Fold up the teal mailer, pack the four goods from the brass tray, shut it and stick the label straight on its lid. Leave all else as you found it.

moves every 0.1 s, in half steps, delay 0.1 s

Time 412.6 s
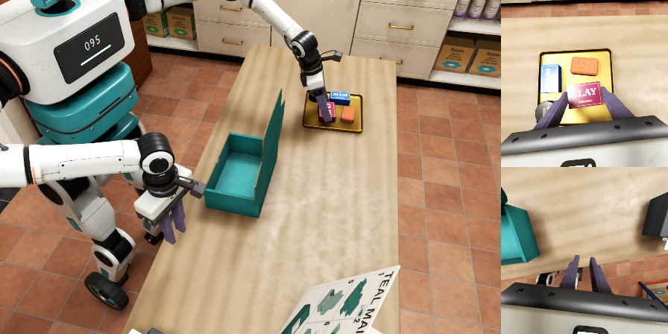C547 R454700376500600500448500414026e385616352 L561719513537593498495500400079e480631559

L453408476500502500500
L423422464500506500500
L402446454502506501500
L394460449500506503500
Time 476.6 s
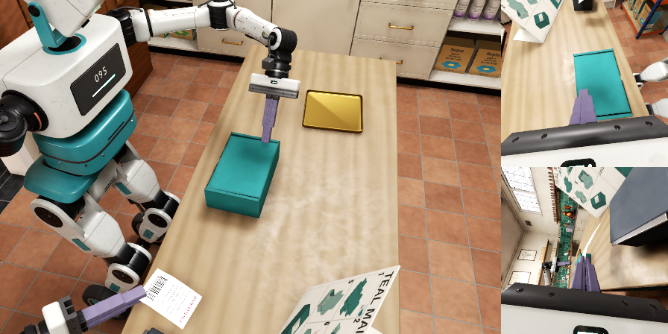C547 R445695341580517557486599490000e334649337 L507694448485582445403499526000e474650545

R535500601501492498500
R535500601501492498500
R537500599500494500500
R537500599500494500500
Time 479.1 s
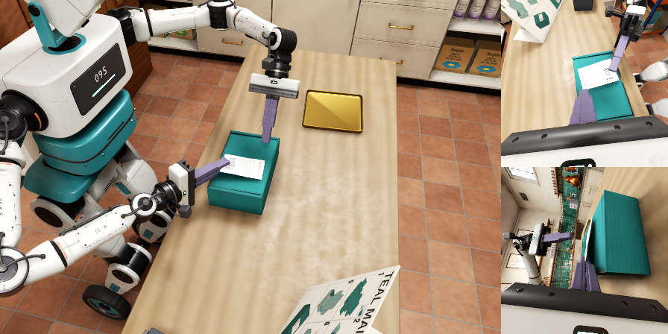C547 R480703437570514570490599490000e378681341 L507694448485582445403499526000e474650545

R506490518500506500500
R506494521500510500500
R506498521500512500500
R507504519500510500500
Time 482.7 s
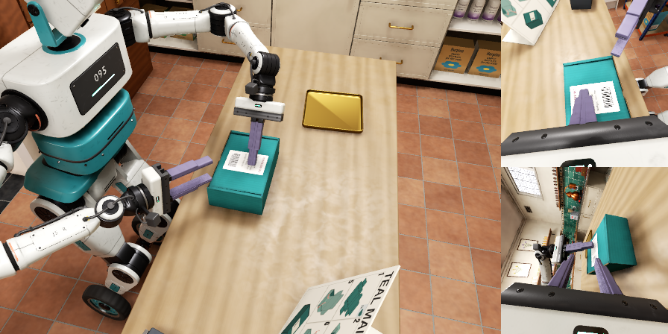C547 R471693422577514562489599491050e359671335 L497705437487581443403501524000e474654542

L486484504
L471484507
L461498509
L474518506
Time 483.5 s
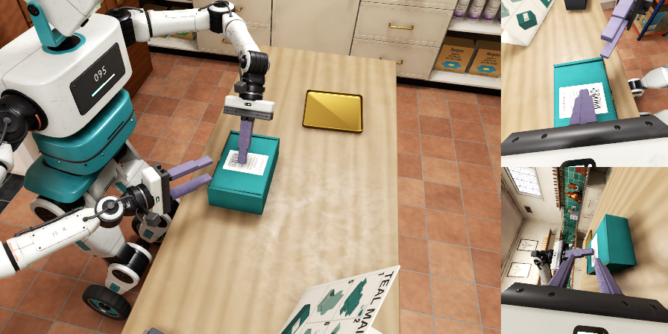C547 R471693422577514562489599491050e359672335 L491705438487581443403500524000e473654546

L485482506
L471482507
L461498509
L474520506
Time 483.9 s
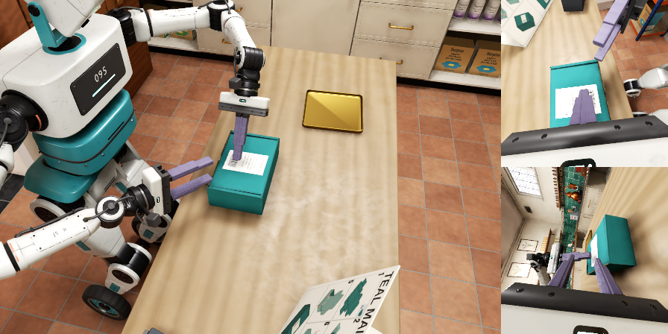C547 R471693422577514562489599491050e359672335 L486703440486582444403500524000e473652548

L490528502
L498518499
hold
R501502498
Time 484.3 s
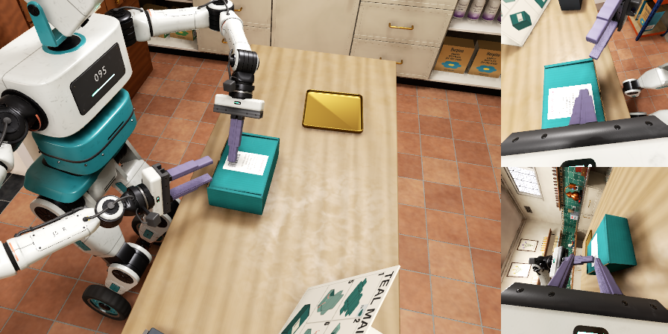C547 R471693422577514562489599491050e359672335 L484705440487581444403500524000e472653550

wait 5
R503502497
hold
hold
hold
R502492501 L500488500
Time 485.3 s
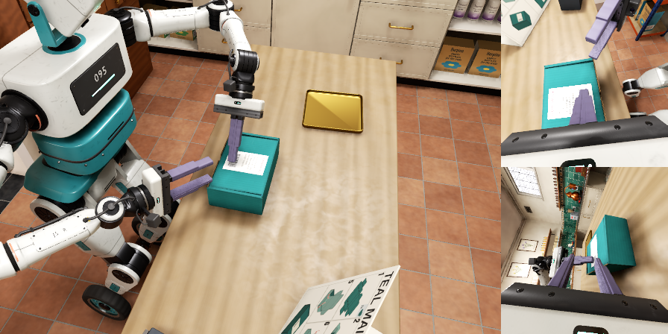C547 R471693421577514562489599491050e359672335 L484705440487581444403500524000e472653550

R502484501 L504460508502500501514
R500476500 L517432535
R497468500 L531426568500500500538e480466546
R499466502 L541430587
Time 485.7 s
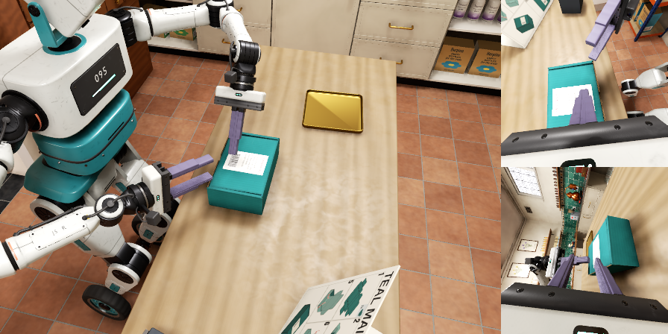C547 R471690421577514562489599491050e360669335 L485697443486582444403500523000e471650552

R500468500 L543440591500500500540
R500474500 L535454577500500500540
R500480500 L524468555500502500540
R501490498 L514484527502502501540
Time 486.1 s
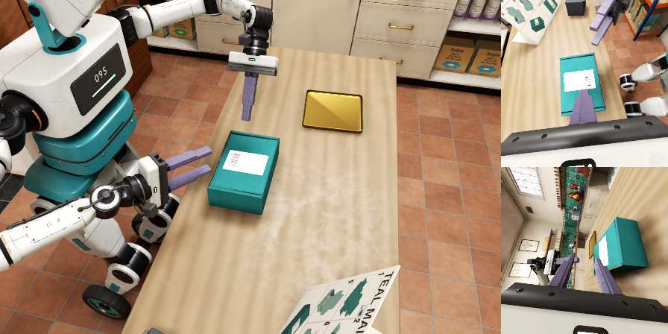C547 R471684421577514562489599491050e360663334 L493685460487581444403500523000e466646563

L504496508502500501540
hold
hold
hold
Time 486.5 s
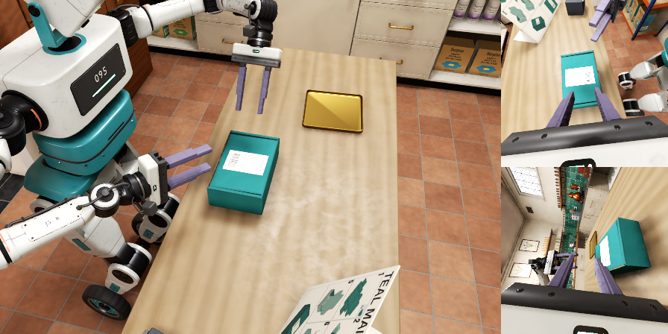C547 R471682421577514562489599491050e361662333 L495682466486582444403500524051e465646564

hold
hold
hold
hold
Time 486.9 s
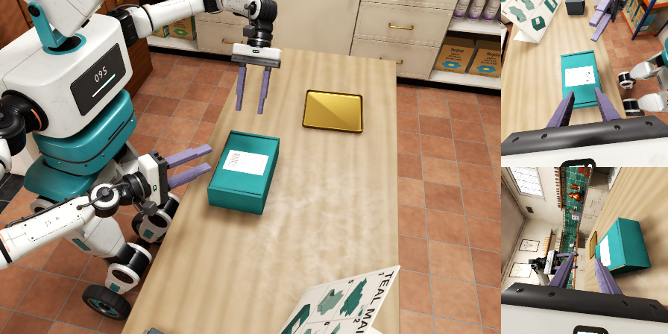C547 R471682421577514562489599491050e361662333 L495682466486582444403500524051e465646564

hold
hold
hold
hold
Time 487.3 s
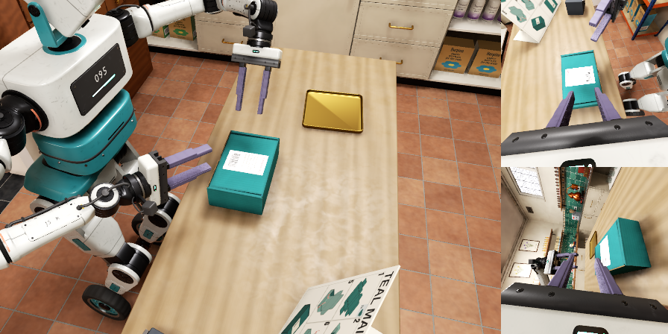C547 R471682421577514562489599491050e361662333 L495682466486582444403500524051e465646564

done
